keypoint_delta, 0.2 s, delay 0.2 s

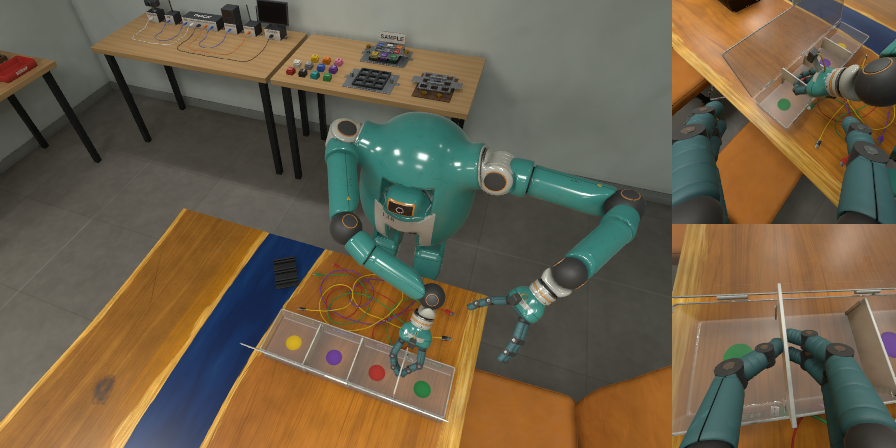R 136 1181 483, -35 74 -57, -90 -10 42, 0, tips 0 -7 145, 12 7 146, -12 7 146. L 338 981 499, -67 70 -23, -31 1 95, 126, tips 0 75 145, 12 -74 147, -12 -74 147. Base. Camera 2017, -3 75 66, 100 4 0

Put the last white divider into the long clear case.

R500511500500499500500499500t500528483i500475485m500478487 L500500500 B500500500
